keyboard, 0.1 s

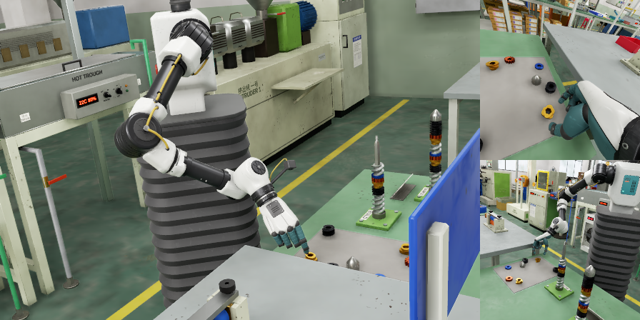R 83 676 1241, 34 93 10, 27 0 -96, 30, tips 15 16 124, 15 78 125, 6 43 74, -10 40 66, -21 39 60. Base. Camera 728, -4 33 94, 99 11 0

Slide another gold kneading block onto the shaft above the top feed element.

> d4 f4 s1 x1
